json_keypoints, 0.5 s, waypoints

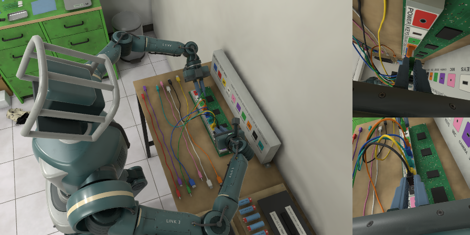R 537 45 74, 0 83 -56, 100 0 0, 12. L 537 238 76, -1 -82 -57, 100 0 0, 10. Base. Camera 155 -513 1112, 19 53 -82, 94 -33 0
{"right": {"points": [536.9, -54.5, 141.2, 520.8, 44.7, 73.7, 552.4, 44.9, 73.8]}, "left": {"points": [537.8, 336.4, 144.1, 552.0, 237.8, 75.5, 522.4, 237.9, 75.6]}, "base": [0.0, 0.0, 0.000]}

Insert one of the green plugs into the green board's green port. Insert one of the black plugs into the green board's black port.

{"right": {"points": [534.1, -72.3, 97.1, 524.3, 40.6, 56.4, 544.3, 40.7, 56.6]}, "left": {"points": [534.0, 336.8, 125.1, 544.0, 238.3, 56.6, 524.0, 238.2, 56.7]}, "base": [-0.2, 0.2, 0.000]}
